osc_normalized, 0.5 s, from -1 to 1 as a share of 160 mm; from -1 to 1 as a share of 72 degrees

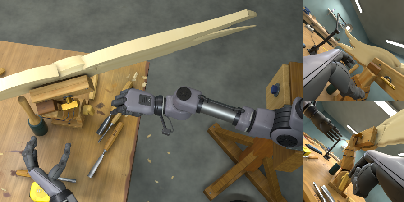R 576 -97 1015, 74 18 -64, 59 26 76, 0, tips 21 44 80, 20 47 124, 5 44 75, -11 40 66, -27 38 60. L 669 112 1127, 26 -97 2, -96 -26 -14, 78, tips 15 0 125, 25 -93 125, 5 -93 125, -15 -94 122, -38 -93 107. Base. Camera 328 326 2035, 13 -44 -89, -93 -37 4

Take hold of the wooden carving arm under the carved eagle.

[0.057, 0.007, 0.074, -0.030, -0.027, 0.007, 1.00, 0.000, 0.000, 0.000, 0.000, 0.000, 0.000, 0.000, 0.000, 0.000, 0.000, 0.000, 0.000, 0.000, 0.000, 0.000, 0.038, 0.009, 0.022, -0.171, 0.076, 0.059, -0.62, 0.000, 0.000, 0.000, 0.000, 0.000, 0.000, 0.000, 0.000, 0.000, 0.000, 0.000, 0.000, 0.000, 0.000, 0.000, 0.000, 0.000, 0.000]
